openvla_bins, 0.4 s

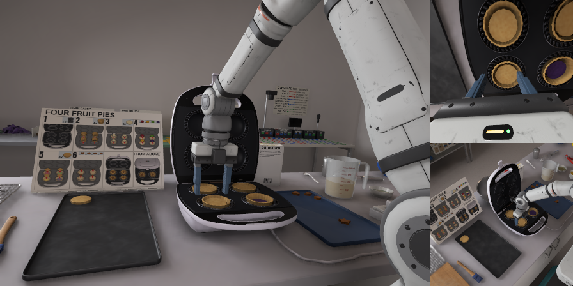R -9 121 719, -8 99 15, 95 3 31, 66. Base. Camera 327, 7 -99 -15

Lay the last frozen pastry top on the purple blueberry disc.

52 121 147 144 96 129 153 128 128 128
